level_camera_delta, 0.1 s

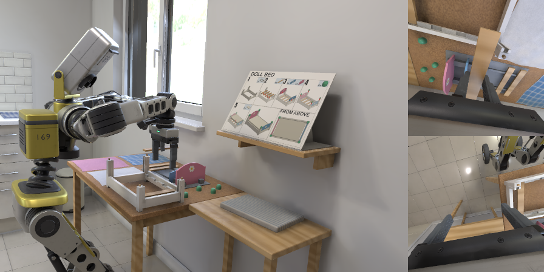R -125 300 1135, 0 100 0, -60 0 80, 110. L -196 364 1624, 14 98 11, -60 0 80, 29. Base. Camera 547, 1 18 98, 100 -6 0

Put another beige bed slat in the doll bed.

R500500500 L492500450500500500491 B500500500
